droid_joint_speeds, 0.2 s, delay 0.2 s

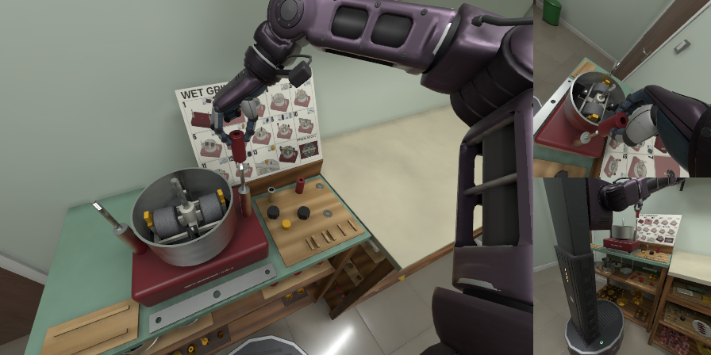R joints 119 33 -100 92 135 -64 -36, 458 -3 1168, 0 0 -100, 0 100 0, 20, tips 13 23 104, 20 56 105, 5 56 105, -9 36 47, -18 35 43. Torso joints 671. Base. Head -8 46. Camera 131 -13 1394, 69 -9 -72, -14 -99 0

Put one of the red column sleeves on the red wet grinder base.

[-0.05, 0.05, 0.00, 0.08, -0.05, 0.09, -0.01, 0.93, 0.000, 0.000, 0.000, 0.000, 0.000, 0.000, 0.000, 0.000, 0.000, 0.000, 0.000, 0.000, 0.000, 0.000, 0.000, 0.000, 0.000, 0.000, 0.00, 0.00, 0.00]
